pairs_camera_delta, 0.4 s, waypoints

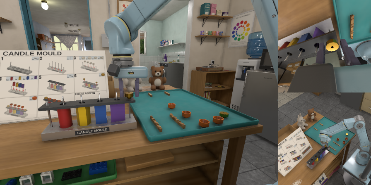R -51 3 450, 1 97 25, 100 -3 8, 38. Base. Camera 232, -1 -97 -25

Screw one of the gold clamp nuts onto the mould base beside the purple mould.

position x=+7 y=+3 z=-13 rotation rx=-0.6 ry=-47.3 rz=-12.4 grip=-1 | base forward=+0 left=+0 turn_left=+0.0
